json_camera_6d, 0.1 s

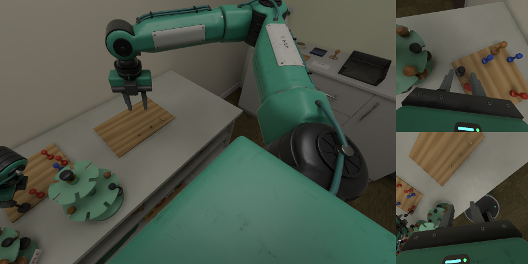R -205 -89 547, -11 63 77, 97 -9 21, 39. L -642 222 544, -55 66 51, -33 -73 59, 40. Base. Camera 676, 0 -63 -78
{"right": {"position": [-0.205, -0.089, 0.547], "rotation": [-0.203, -0.769, 0.606, 0.973, -0.088, 0.214], "gripper": 0.039}, "left": {"position": [-0.642, 0.222, 0.544], "rotation": [-0.770, -0.153, -0.620, -0.331, -0.735, 0.593], "gripper": 0.040}, "base": [0.000, 0.000, 0.000]}

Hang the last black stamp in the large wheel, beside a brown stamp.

{"right": {"position": [-0.205, -0.089, 0.547], "rotation": [-0.203, -0.769, 0.607, 0.973, -0.088, 0.214], "gripper": 0.039}, "left": {"position": [-0.653, 0.235, 0.555], "rotation": [-0.771, -0.154, -0.619, -0.330, -0.735, 0.593], "gripper": 0.040}, "base": [0.000, 0.000, 0.000]}
